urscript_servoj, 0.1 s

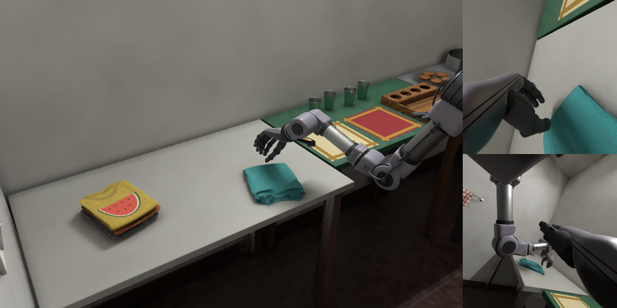R joints -58 -2 137 -89 60 89, 166 -25 966, 30 70 -65, 47 48 74, 29, tips 55 104 74, 30 143 97, 5 154 102, -20 144 98, -44 122 85. L joints 21 -2 91 -2 -63 -47, 631 283 859, 34 43 -84, -81 58 -3, 32, tips 15 -24 124, 23 -71 125, 5 -71 125, -13 -72 122, -33 -72 109. Torso joints 428. Base. Camera -206 1369 1703, 58 -62 -52, -74 -67 -2
servoj([-1.0188, -0.0429, 2.3831, -1.5596, 1.0499, 1.5573]) # right
rq_move(177) # right
set_thumb([0.055, 0.104, 0.074]) # right
set_index([0.030, 0.143, 0.097]) # right
set_middle([0.005, 0.154, 0.102]) # right
set_ring([-0.020, 0.144, 0.098]) # right
set_little([-0.044, 0.122, 0.085]) # right
servoj([0.3627, -0.0419, 1.5964, -0.0322, -1.1002, -0.8128]) # left
rq_move(170) # left
set_thumb([0.015, -0.024, 0.124]) # left
set_index([0.023, -0.071, 0.125]) # left
set_middle([0.005, -0.071, 0.125]) # left
set_ring([-0.013, -0.072, 0.122]) # left
set_little([-0.033, -0.072, 0.109]) # left
set_torso([0.428])
set_base([0.000, 0.000, 0.0000])

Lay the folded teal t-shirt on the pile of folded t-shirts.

servoj([-1.0186, -0.0443, 2.3829, -1.5604, 1.0509, 1.5574]) # right
rq_move(178) # right
set_index([0.030, 0.143, 0.098]) # right
set_middle([0.005, 0.153, 0.102]) # right
servoj([0.3522, -0.0414, 1.5785, -0.0337, -1.0642, -0.8140]) # left
rq_move(165) # left
set_thumb([0.015, -0.022, 0.124]) # left
set_base([0.000, 0.000, 0.0003])
